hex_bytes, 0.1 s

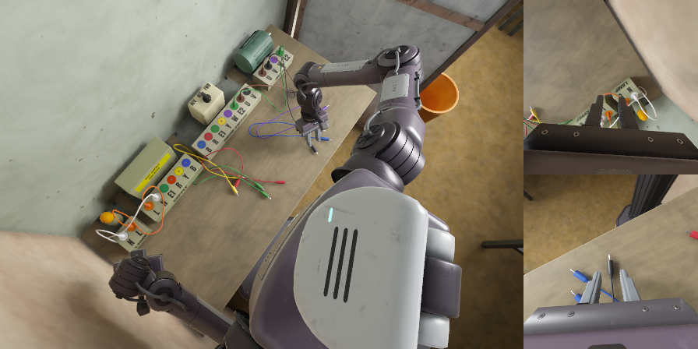R 247 1068 415, 24 89 -39, -86 0 -51, 30. L -283 888 -25, -17 98 12, -97 -15 -17, 24. Base. Camera 1939, 4 97 25, 100 -5 0

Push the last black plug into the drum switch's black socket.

80980288D800800800BA4800800800800800800C8D800800800
